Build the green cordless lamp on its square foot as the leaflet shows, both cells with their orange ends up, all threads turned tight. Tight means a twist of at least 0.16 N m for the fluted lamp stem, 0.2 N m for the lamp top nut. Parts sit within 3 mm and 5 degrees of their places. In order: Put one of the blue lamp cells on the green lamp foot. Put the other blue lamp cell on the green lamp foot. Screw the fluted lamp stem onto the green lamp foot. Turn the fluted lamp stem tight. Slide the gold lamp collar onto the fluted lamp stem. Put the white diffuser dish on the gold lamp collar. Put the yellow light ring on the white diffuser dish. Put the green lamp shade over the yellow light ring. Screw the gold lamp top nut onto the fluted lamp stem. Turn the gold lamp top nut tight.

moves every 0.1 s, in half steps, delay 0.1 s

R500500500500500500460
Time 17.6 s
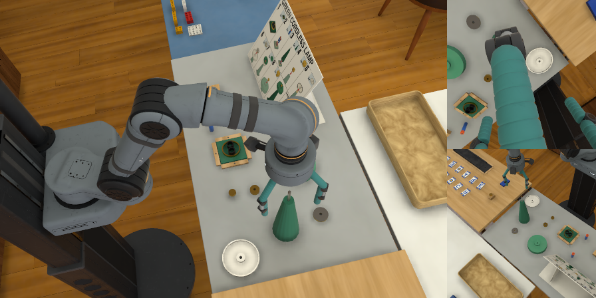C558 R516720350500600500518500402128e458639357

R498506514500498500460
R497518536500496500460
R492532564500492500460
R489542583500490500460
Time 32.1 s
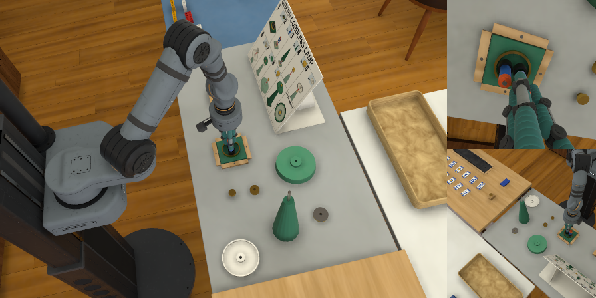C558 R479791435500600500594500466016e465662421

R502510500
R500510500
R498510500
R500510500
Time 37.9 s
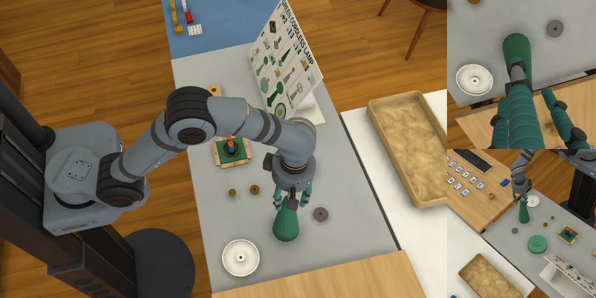C558 R520755362499600500581501559060e471650360

R500550498
R500538498
R500524500500498498475
R500510500
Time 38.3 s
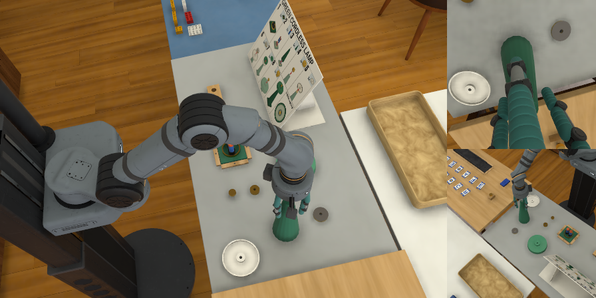C558 R520767362499600500581501559060e476655360

R500502500500502500500
R500500500500502500500
hold
hold
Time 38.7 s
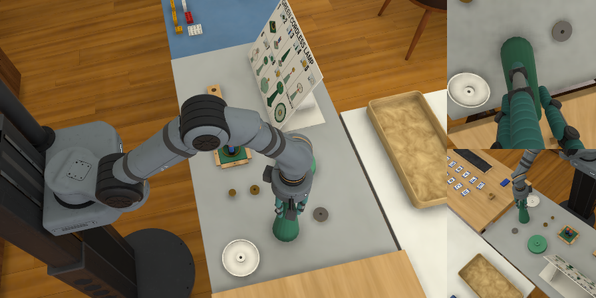C558 R520768362500600500581500559045e476656360

hold
hold
R497488506500498500500
R494476513500496500500
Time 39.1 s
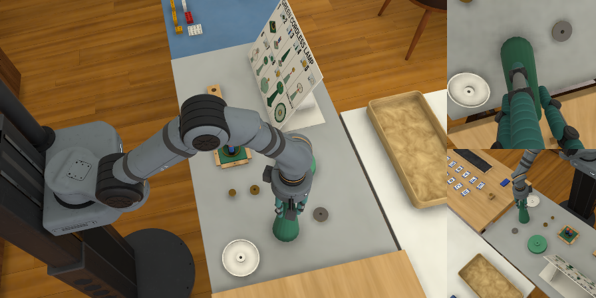C558 R520768362500600500581500559044e476656360

R481470534500490500500
R467470556500484500500
R456468574500478500500
R450464588500476502500
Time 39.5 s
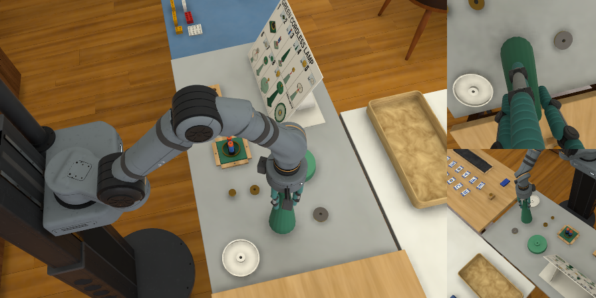C558 R517763369500600500576500565044e472651364

R448464589500474502500
R448462589500474502500
R448460587502474502500
R450456588502474500500
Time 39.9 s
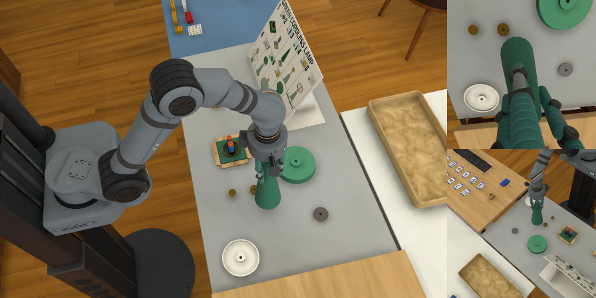C558 R506755388500600499563500578044e463644374

R452454588500474500500
R452456588500474502500
R452462590500474502500
R452470592502474500500
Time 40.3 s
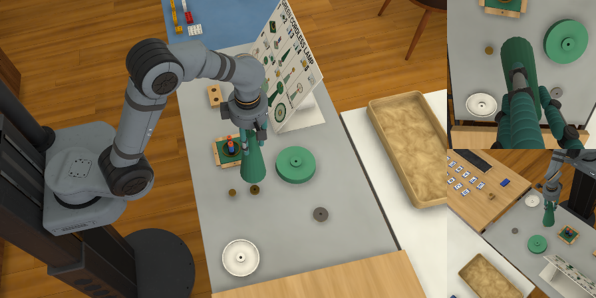C558 R496745407500600499546500589044e453639383

R450484592502474500500
R448498591502474502500
R453510582500478502500
R462516567500482500500
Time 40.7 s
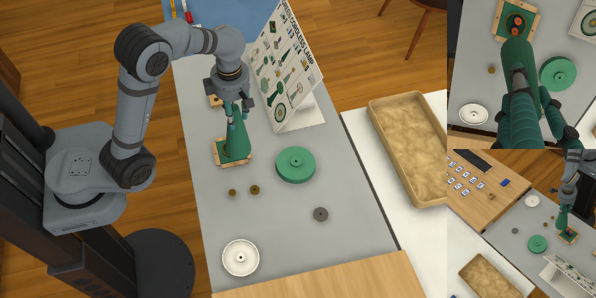C558 R485742427500600500528500596044e448638393

R473516546502486500500
R484514526502490500500
R494508511
hold
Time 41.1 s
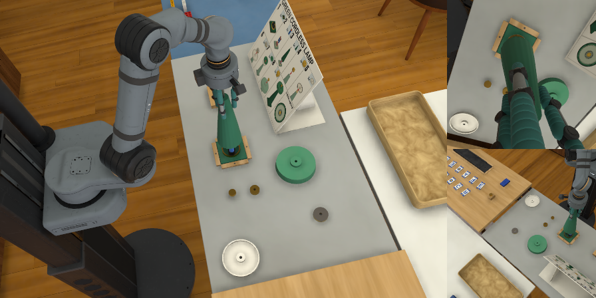C558 R479745438500600500517500599044e447639401

hold
hold
R500522500
R500548500
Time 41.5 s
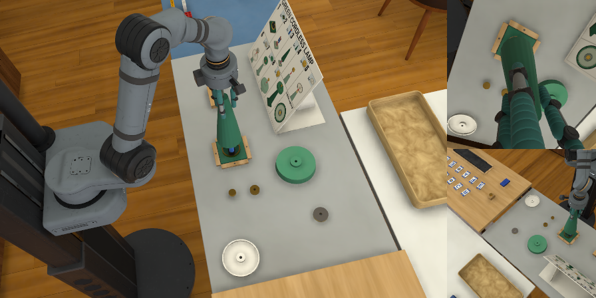C558 R479746438500600500517500599044e447640401

R498558498
R500552498
R500542498
R500530500
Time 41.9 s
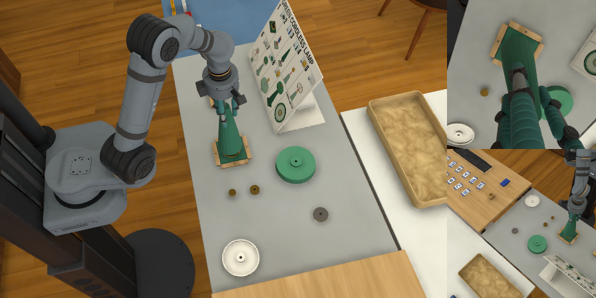C558 R479758438500600500517500599044e451644405

R498514500
hold
hold
R500498500
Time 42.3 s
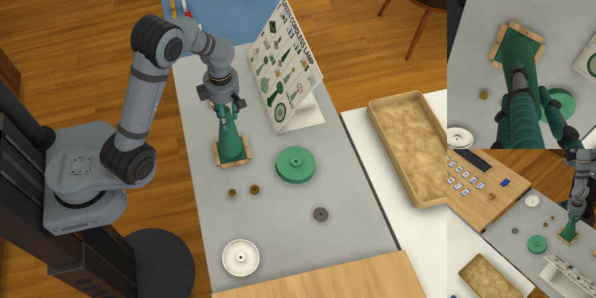C558 R479761438500600500517500599044e452645407

hold
R502500500
R502502500
R502504498
R500506500
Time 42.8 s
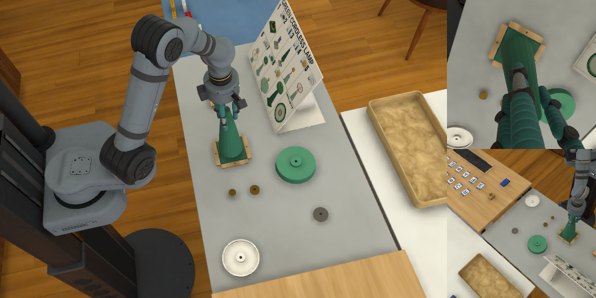C558 R479762438500600500517500599044e452646407

R500508500
R500508500
hold
hold
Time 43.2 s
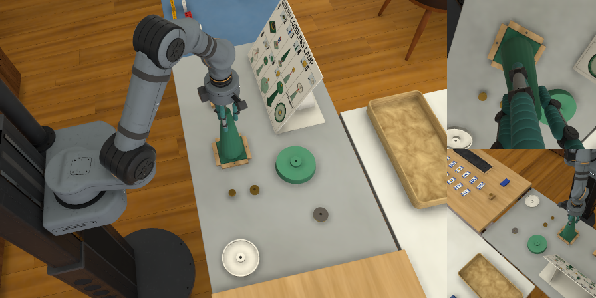C558 R479763438500600500517500599044e453646408

hold
R500502500500508500500
R500502500500542500500
R500502500500580500500
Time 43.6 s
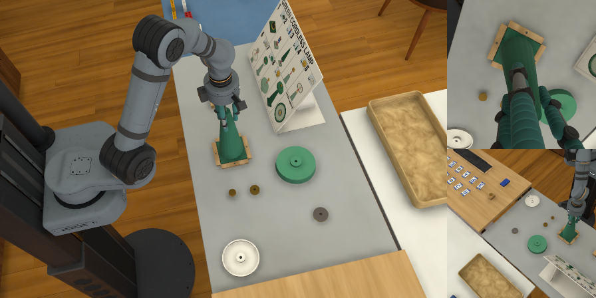C558 R479763438500600500519500598044e453646408

R500502500500598500500
R500500500500602500500
R500500500500602500500
R500502500500600502500
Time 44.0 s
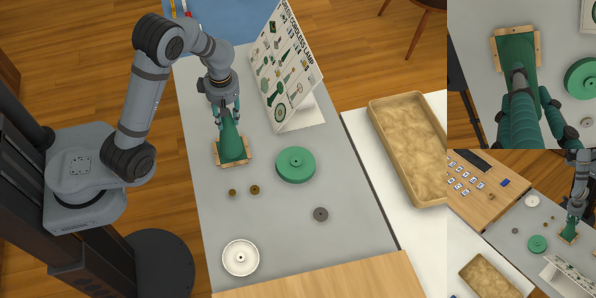C558 R479763438500600500576500565044e453646408

R500502500500600502500
R500500500500602500500
R500500500500602500500
R500500500500602502500
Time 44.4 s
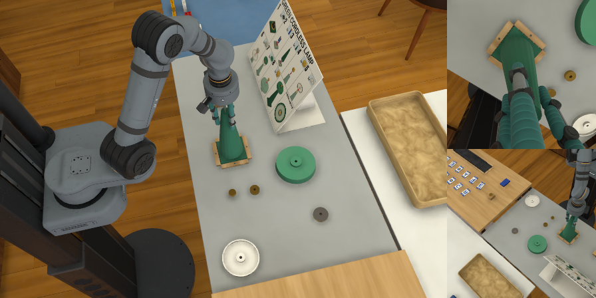C558 R479763438500600500600500495044e453645410

R500502500500602500500
R500502500500600500500
R502502500500602502500
R500500500500602500500
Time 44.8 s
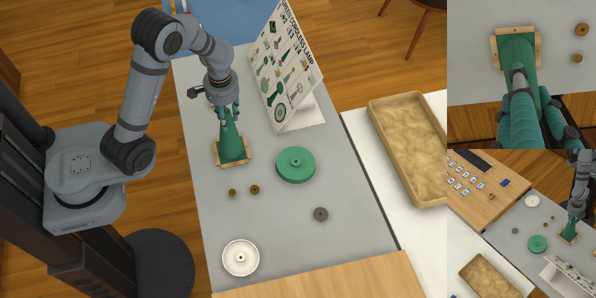C558 R479763438501600500569500427044e452644411

R500502500500602500500
R502502500500602502500
R502500500500600500500
R500502500500600500500
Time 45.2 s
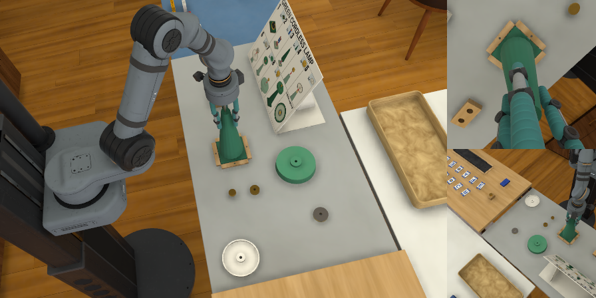C558 R479763438501600500499500400044e452644413

R502502500500602500500
R502502500500602500500
R502502500500600500500
R502500500500600500500
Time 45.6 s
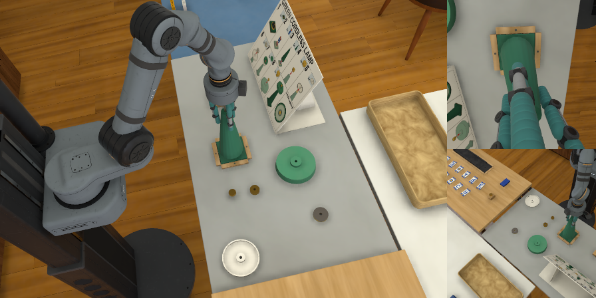C558 R479763438500600500430500428044e452643414

R502500500500602500500
R500500500500602500500
R500502498500600500500
R502502498500602500500
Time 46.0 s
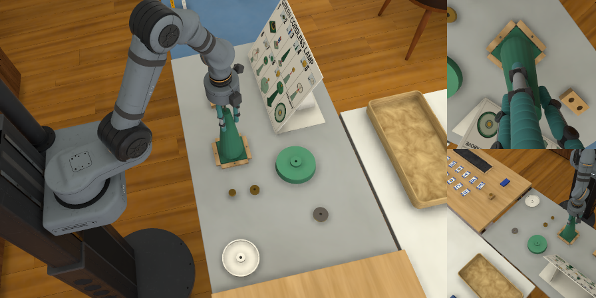C558 R479764438500600500400500496044e451643416

R502500498500600500500
R500500500500570500500
R500500500500530500500
hold
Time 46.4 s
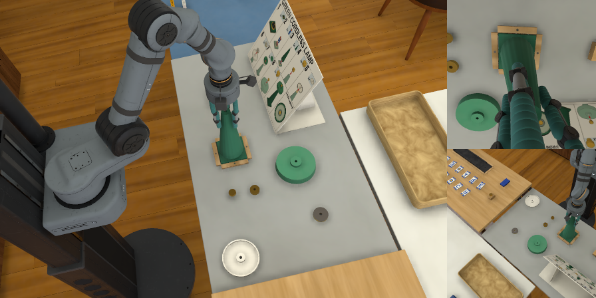C558 R479764438500600500419500559044e450643417

hold
R500502500500488500510
R500502500500472500509
R502502498500438500500
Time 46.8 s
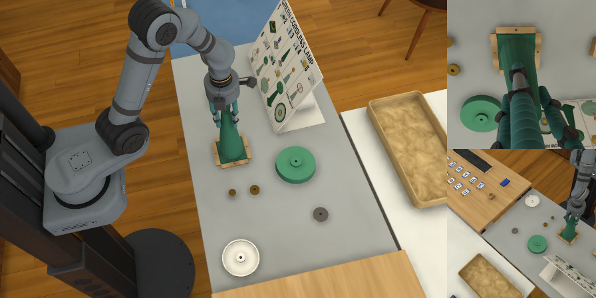C558 R479764438500600500419500559044e450643417

R502500500500408500500
R500500500500394500500
R498500500502392500500
R498500500502392500500
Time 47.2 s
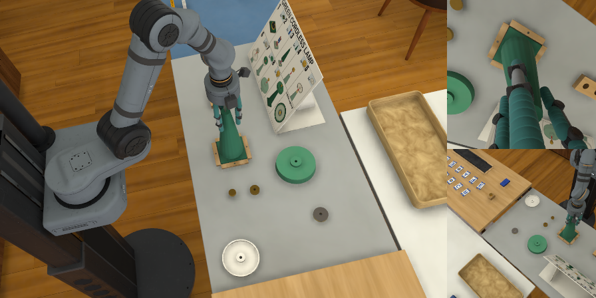C558 R479764438500600499400500502053e451643416

R500500500500392500500
R500500500500390500500
R500500500500392502500
R500500500502392502500
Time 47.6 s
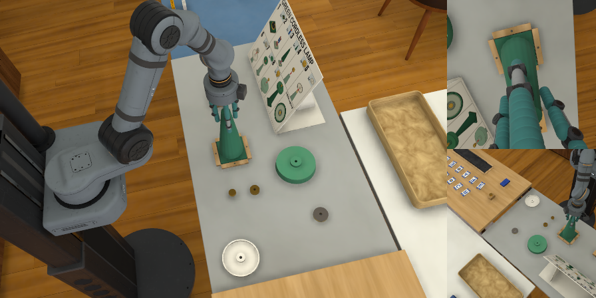C558 R479764438501600500430500429053e452643415

R500500500502392500500
R500500500500390500500
R500500500500392500500
R500500500500392500500
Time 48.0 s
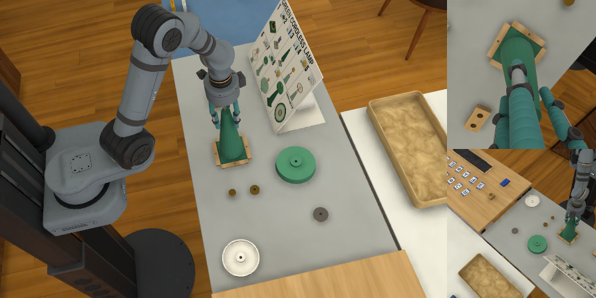C558 R479764438500600500504500400053e452644413

R500500500500390500500
R500500500500390502500
R500500500500392502500
R500500500502392500500
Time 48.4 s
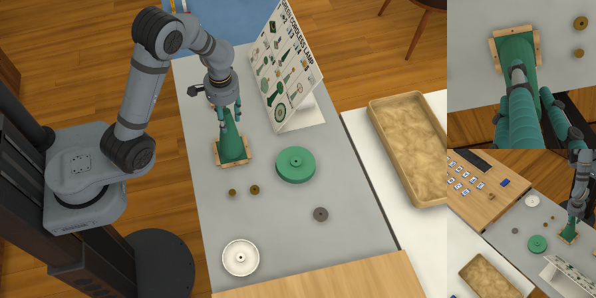C558 R479764438500600500576500435053e453645412

R500500500502392500500
R500500500500392500500
R500500500500392500500
R500500500500392500500
